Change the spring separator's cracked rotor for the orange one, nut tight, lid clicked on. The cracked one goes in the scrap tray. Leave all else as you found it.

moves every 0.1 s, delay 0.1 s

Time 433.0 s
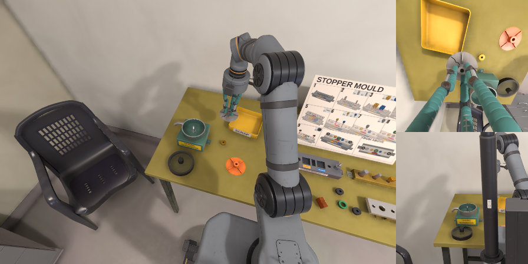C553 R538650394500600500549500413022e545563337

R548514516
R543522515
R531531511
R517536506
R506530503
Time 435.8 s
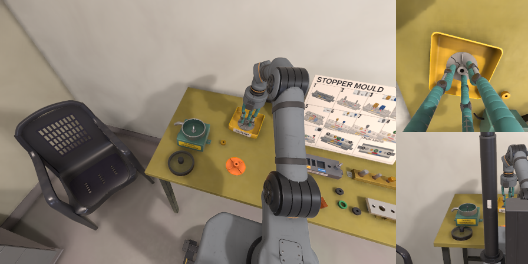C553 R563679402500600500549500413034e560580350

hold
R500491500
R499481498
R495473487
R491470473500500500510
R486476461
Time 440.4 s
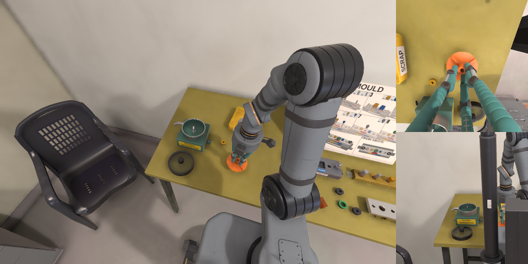C553 R542669341499600501549501413022e549547313

R481457515
R471466523
R464476529
R459487532
R457494533
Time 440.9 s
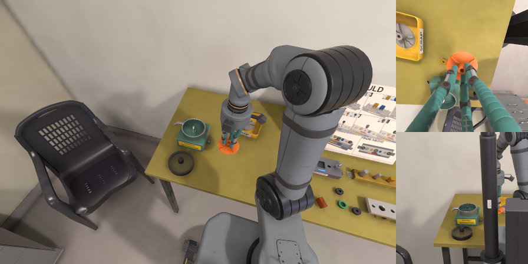C553 R528650352500600499549499413022e546544305

R457498534
R457500534
R457502534
R458503533
R462505530
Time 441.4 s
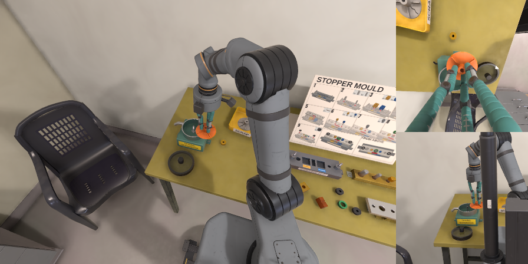C553 R505650370500600499549499413022e530552321

R468508525
R481510516
R492510507
R498506501
R500502500
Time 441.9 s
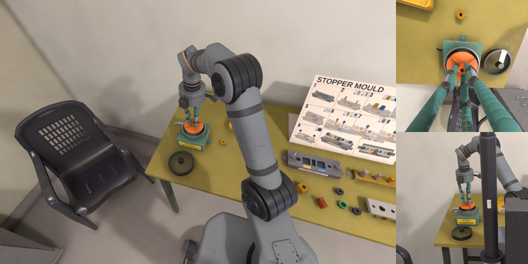C553 R493654379500600500549500413022e519561330

hold
hold
R500501500
R500502500
R500504500
R500505500
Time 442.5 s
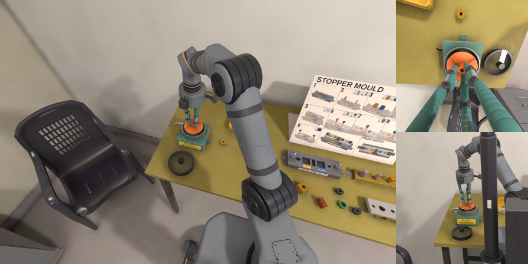C553 R493655379500600500549500413022e519561331

R500505500
R500504500
R500504500
R500505500
R500506500
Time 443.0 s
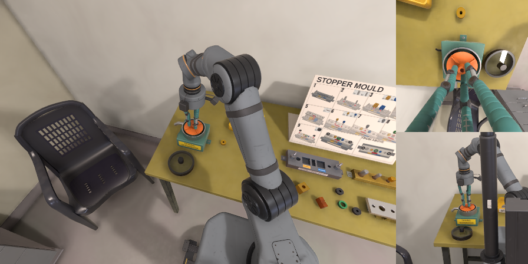C553 R493658379500600500549500413022e519562331

R500505500
R501505500
R500505500
R500505500
R500505500
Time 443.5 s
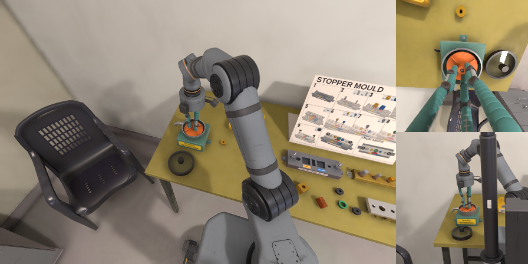C553 R493660379500600500549500413022e519563332

R500505500
R500505500
R500505500
R500505500
R500504500
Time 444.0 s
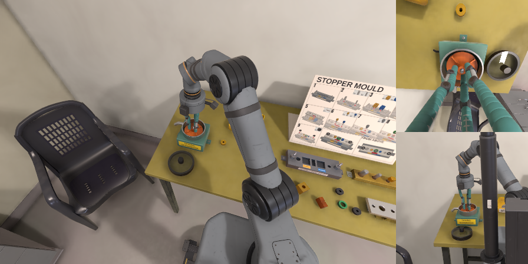C553 R493663379500600500549500413022e518564333

hold
hold
R500500500
hold
hold
hold
